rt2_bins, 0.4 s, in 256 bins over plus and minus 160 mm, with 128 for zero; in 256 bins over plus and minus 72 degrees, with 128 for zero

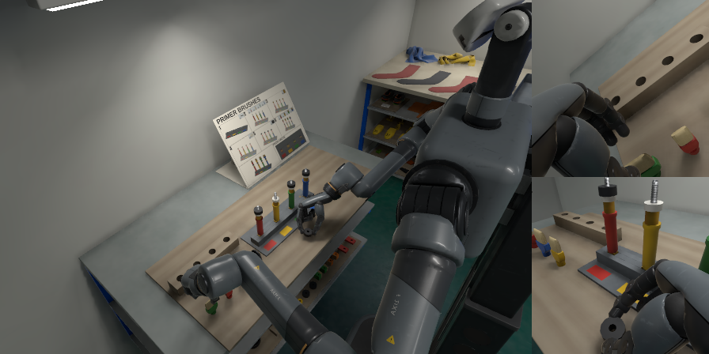R 403 44 38, -21 58 -79, 95 32 -2, 11, tips 17 26 123, 25 62 125, 6 45 63, -14 43 56. L 488 424 94, 1 -1 -100, -100 10 -1, 34, tips 17 -22 123, 26 -72 125, 6 -72 124, -13 -41 66. Camera 38 711 875, 48 -61 -63, -81 -58 -6

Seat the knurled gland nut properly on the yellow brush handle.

0 123 126 125 131 139 124 255 128 128 128 128 128 128 128 128 128 128 128 128 128 128 128 128 128 128 166 128 128 128 128 128 128 128 128 128 128 128 128
